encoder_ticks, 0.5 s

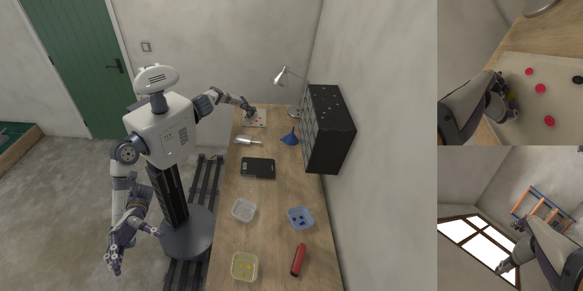R joints 30 34 4 136 -21 -79 116, 523 -418 615, 99 -4 16, -6 -98 16, 96, tips 15 -12 123, 21 106 124, 4 106 125, -13 107 122, -28 104 102. L joints 123 131 -144 41 78 -20 27, -74 859 -1, 0 0 -100, 5 -100 0, 12, tips 18 -28 106, 17 -67 107, 7 -44 74, -10 -40 66, -21 -39 60. Torso joints 804. Base. Camera 857 -452 1188, -52 51 -68, 73 68 -5
2395,2434,2093,3591,1805,1149,3365,96,15,-12,123,21,106,124,4,106,125,-13,107,122,-28,104,102,3449,3543,404,2517,2931,1821,2351,12,18,-28,106,17,-67,107,7,-44,74,-10,-40,66,-21,-39,60,804,0,0,2048

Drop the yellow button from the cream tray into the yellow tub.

2397,2434,2091,3592,1803,1147,3364,96,15,-12,123,21,106,124,4,106,125,-13,107,122,-28,104,102,3454,3543,402,2511,2935,1820,2344,6,18,-32,106,18,-60,108,7,-44,73,-10,-40,66,-21,-39,60,804,0,0,2048
